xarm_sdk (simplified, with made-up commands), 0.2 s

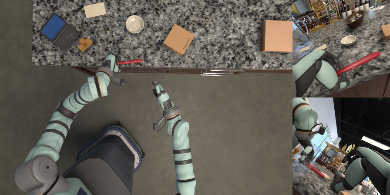R 570 228 97, 9 85 -51, 27 48 84, 22, tips 13 15 91, 14 64 92, 5 37 62. L 527 395 38, 37 -18 -91, -49 -87 -2, 3, tips 15 -26 90, 16 -46 92, 5 -37 56. Camera 503 217 927, 2 -1 -100, 78 -63 2
right.set_servo_cartesian([570.3, 228.4, 97.4, 121.5, -10.6, 167.5])
right.set_gripper_position(236)
right.move_thumb(13.2, 15.3, 90.5)
right.move_index(13.6, 63.7, 91.5)
right.move_middle(5.4, 36.8, 62.3)
left.set_servo_cartesian([526.6, 394.7, 38.4, -178.7, -24.1, -29.6])
left.set_gripper_position(27)
left.move_thumb(14.9, -26.3, 90.2)
left.move_index(16.3, -45.7, 91.7)
left.move_middle(5.5, -37.2, 56.1)

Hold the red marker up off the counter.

right.set_servo_cartesian([565.8, 234.4, 89.7, 121.5, -10.6, 167.5])
right.set_gripper_position(232)
right.move_thumb(13.1, 15.5, 90.5)
right.move_index(13.6, 63.8, 91.9)
right.move_middle(5.7, 36.8, 62.8)
left.set_servo_cartesian([497.1, 353.0, 50.8, -178.5, -24.1, -30.1])
left.set_gripper_position(0)
left.move_thumb(14.9, -32.3, 88.1)
left.move_index(16.7, -39.2, 88.2)
left.move_middle(5.5, -37.2, 54.9)
